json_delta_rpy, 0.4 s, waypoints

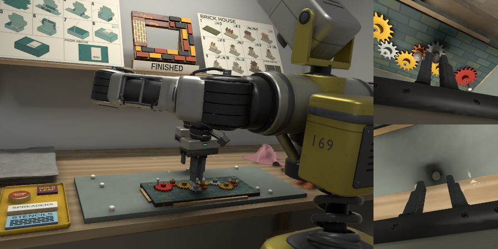R 549 16 63, 0 0 -100, 3 100 0, 38. L 357 90 75, 0 0 -100, -14 99 0, 14. Base. Camera -444 549 404, 87 -45 -18, -44 -89 9

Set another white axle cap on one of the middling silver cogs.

{"right": {"position": {"x": -0.1, "y": 0.1, "z": 0.0}, "rotation": {"roll": 0.0, "pitch": -0.1, "yaw": -0.1}}, "left": {"position": {"x": 0.0, "y": -0.1, "z": -9.3}, "grip": 0.00}, "base": {"forward": -0.2, "left": 0.0, "turn_left": 0.0}}
